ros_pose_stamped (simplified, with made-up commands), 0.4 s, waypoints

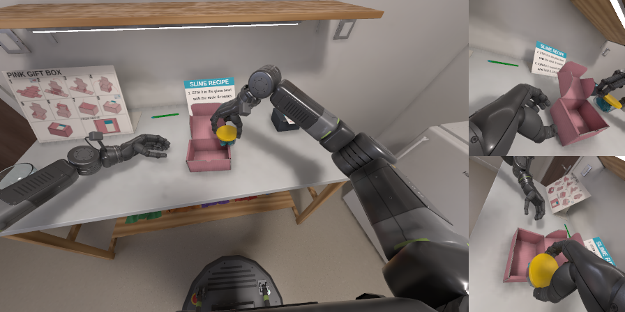R 543 -11 955, 0 0 -100, 43 90 0, 72, tips 15 6 125, 24 92 125, 6 94 125, -10 42 56, -22 42 51. L 530 231 895, 0 -89 -46, -100 0 0, 40, tips 15 -19 125, 21 -74 125, 4 -75 125, -13 -75 121, -28 -77 109. Base. Head -4 45. Camera 112 -3 1335, 64 -5 -77, -7 -100 1
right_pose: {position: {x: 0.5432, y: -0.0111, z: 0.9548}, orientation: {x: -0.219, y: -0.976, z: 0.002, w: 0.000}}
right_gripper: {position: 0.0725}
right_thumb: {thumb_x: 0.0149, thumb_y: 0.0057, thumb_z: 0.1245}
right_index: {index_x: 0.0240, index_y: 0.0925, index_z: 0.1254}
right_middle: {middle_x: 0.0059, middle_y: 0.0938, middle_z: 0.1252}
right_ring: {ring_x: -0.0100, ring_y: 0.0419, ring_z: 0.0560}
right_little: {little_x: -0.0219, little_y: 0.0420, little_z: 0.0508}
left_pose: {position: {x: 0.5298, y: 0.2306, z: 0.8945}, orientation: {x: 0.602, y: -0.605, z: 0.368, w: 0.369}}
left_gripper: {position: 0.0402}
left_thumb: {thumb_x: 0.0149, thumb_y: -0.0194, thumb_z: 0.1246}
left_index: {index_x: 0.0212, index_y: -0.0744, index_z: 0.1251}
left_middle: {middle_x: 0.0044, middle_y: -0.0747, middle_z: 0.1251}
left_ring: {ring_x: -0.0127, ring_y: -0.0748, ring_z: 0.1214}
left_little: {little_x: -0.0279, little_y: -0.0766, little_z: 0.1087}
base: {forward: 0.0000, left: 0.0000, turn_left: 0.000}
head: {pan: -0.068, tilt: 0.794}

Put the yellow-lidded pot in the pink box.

right_pose: {position: {x: 0.5470, y: 0.0531, z: 0.9486}, orientation: {x: -0.220, y: -0.976, z: 0.000, w: -0.001}}
right_gripper: {position: 0.0579}
right_thumb: {thumb_x: 0.0159, thumb_y: 0.0397, thumb_z: 0.1195}
right_index: {index_x: 0.0227, index_y: 0.0750, index_z: 0.1257}
right_middle: {middle_x: 0.0060, middle_y: 0.0776, middle_z: 0.1241}
right_ring: {ring_x: -0.0100, ring_y: 0.0425, ring_z: 0.0560}
right_little: {little_x: -0.0216, little_y: 0.0420, little_z: 0.0507}
left_pose: {position: {x: 0.5299, y: 0.2302, z: 0.8944}, orientation: {x: 0.603, y: -0.605, z: 0.367, w: 0.369}}
left_gripper: {position: 0.0397}
left_thumb: {thumb_x: 0.0148, thumb_y: -0.0195, thumb_z: 0.1246}
left_index: {index_x: 0.0211, index_y: -0.0737, index_z: 0.1259}
left_middle: {middle_x: 0.0044, middle_y: -0.0751, middle_z: 0.1254}
left_ring: {ring_x: -0.0127, ring_y: -0.0749, ring_z: 0.1214}
left_little: {little_x: -0.0279, little_y: -0.0767, little_z: 0.1088}
base: {forward: 0.0000, left: 0.0001, turn_left: 0.000}
head: {pan: -0.067, tilt: 0.794}
